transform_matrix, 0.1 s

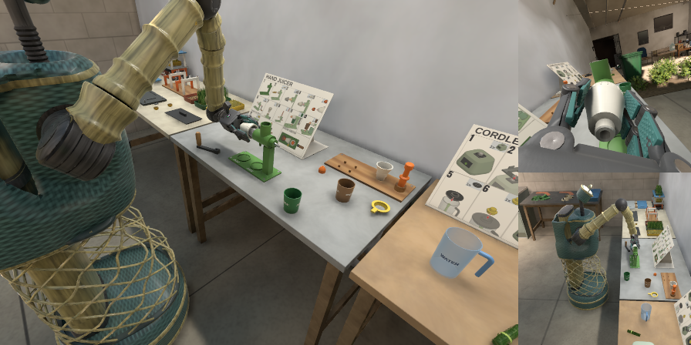R 618 -131 153, 15 -99 -1, -86 -12 -50, 55. Base. Camera 116 -908 586, 48 67 -56, 83 -56 3
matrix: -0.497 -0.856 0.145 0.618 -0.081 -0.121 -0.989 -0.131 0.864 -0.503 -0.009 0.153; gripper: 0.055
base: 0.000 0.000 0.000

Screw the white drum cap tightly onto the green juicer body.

matrix: -0.499 -0.855 0.140 0.620 -0.082 -0.115 -0.990 -0.143 0.863 -0.505 -0.013 0.151; gripper: 0.047
